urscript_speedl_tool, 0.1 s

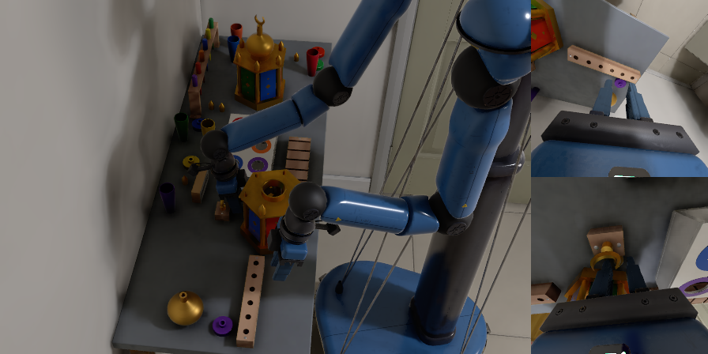R -77 1371 1175, 21 98 -1, 3 0 100, 27. L 27 1217 855, -24 97 -4, 10 -2 -99, 27. Base. Camera 1404, 0 73 68, 100 0 0

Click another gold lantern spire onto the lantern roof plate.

speedl(in_tool([0.008, 0.000, 0.042, 0.00, 0.00, 0.00]), a=5) # right
rq_move(181) # right
speedl(in_tool([0.000, 0.000, 0.000, 0.00, 0.00, 0.00]), a=5) # left
rq_move(181) # left
set_base([0.000, 0.000, 0.00])
